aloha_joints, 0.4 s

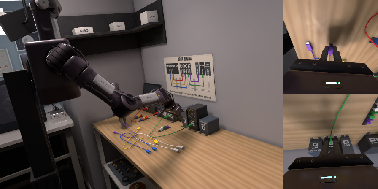R joints 37 14 -39 60 -24 -53 58, 686 -123 98, 52 1 -85, 0 100 1, 17. L joints 34 49 -53 80 -70 -23 16, 455 281 45, 0 -14 -99, 100 4 0, 17. Torso joints 927. Base. Camera -34 -1032 554, 45 87 -22, 86 -49 -15
[0.601, 0.848, -0.930, 1.391, -1.226, -0.402, 0.271, 0.15, 0.647, 0.236, -0.677, 1.042, -0.418, -0.919, 1.015, 0.15, 0.927, 0.000, 0.000, 0.000]

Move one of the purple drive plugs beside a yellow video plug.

[0.756, 0.726, -1.009, 1.170, -1.282, -0.373, -0.049, 0.00, 0.646, 0.237, -0.677, 1.045, -0.419, -0.920, 1.016, 0.15, 0.927, 0.000, 0.000, 0.000]
